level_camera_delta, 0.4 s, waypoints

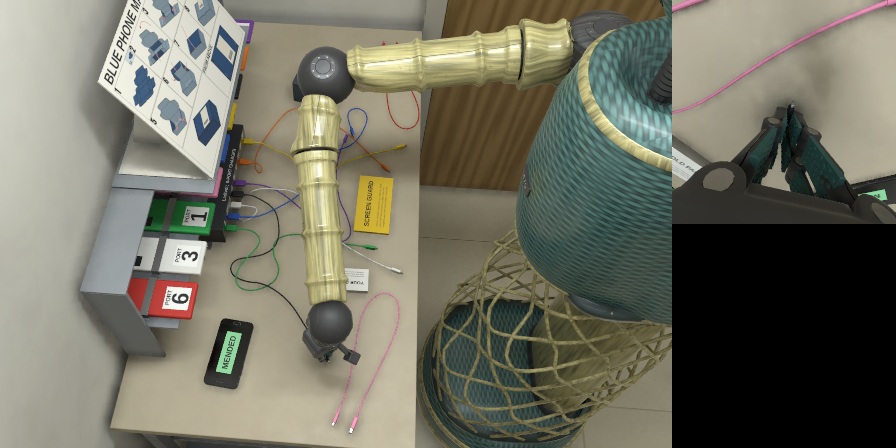R -34 1374 524, -10 98 14, -82 0 -57, 6. Base. Camera 1396, 0 85 52, 100 0 0

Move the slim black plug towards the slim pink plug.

R496495495500503501494 B500500500
